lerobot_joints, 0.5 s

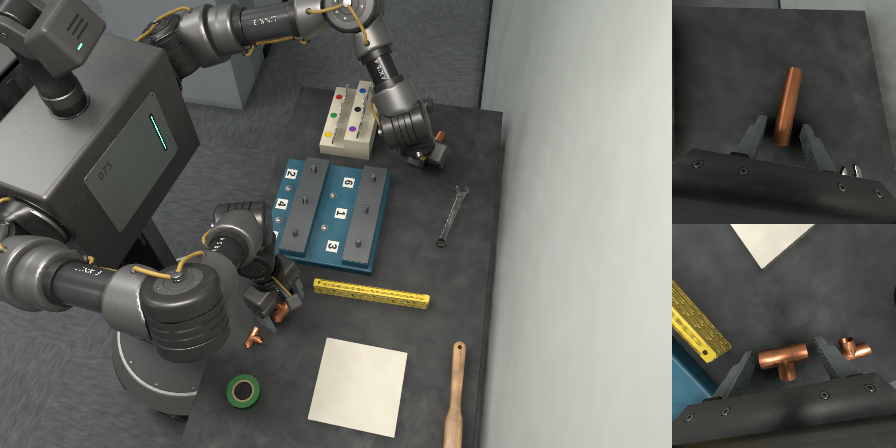R joints 108 4 -116 121 -66 -4 36, 436 -75 14, 17 -4 -98, -23 -97 0, 81. L joints 110 21 -141 87 -71 3 53, 588 395 16, 7 48 -88, 99 -14 1, 47. Torso joints 669. Base. Camera 746 -449 1083, -23 48 -85, 93 38 -4
{"right_j1.pos": 108.3, "right_j2.pos": 4.4, "right_j3.pos": -116.2, "right_j4.pos": 120.6, "right_j5.pos": -65.7, "right_j6.pos": -4.3, "right_j7.pos": 36.3, "right_grip.pos": 74, "left_j1.pos": 109.7, "left_j2.pos": 20.8, "left_j3.pos": -141.2, "left_j4.pos": 87.0, "left_j5.pos": -70.8, "left_j6.pos": 3.5, "left_j7.pos": 52.8, "left_grip.pos": 43, "t1.pos": 668.6, "forward.pos": 0.0, "left.pos": 0.0, "turn_left.pos": 0.0}

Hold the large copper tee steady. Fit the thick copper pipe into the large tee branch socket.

{"right_j1.pos": 108.3, "right_j2.pos": 4.4, "right_j3.pos": -116.2, "right_j4.pos": 120.5, "right_j5.pos": -65.7, "right_j6.pos": -4.2, "right_j7.pos": 36.4, "right_grip.pos": 18, "left_j1.pos": 109.7, "left_j2.pos": 20.8, "left_j3.pos": -141.2, "left_j4.pos": 87.0, "left_j5.pos": -70.9, "left_j6.pos": 3.5, "left_j7.pos": 52.7, "left_grip.pos": 0, "t1.pos": 668.6, "forward.pos": -0.1, "left.pos": 0.0, "turn_left.pos": 0.0}
